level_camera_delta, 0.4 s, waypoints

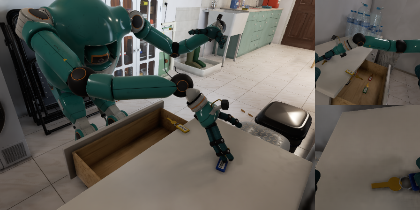R 256 394 492, 73 63 -26, -48 20 -85, 126, tips 0 -75 146, 12 74 147, -12 74 146. L 225 173 906, -45 7 -89, -88 -19 43, 126, tips 0 75 145, 12 -74 147, -12 -74 147. Camera 592, 3 50 87, 100 -6 0

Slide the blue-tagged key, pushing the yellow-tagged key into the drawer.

R472502549501495503500t500500500i500500500m500499500 L500500500
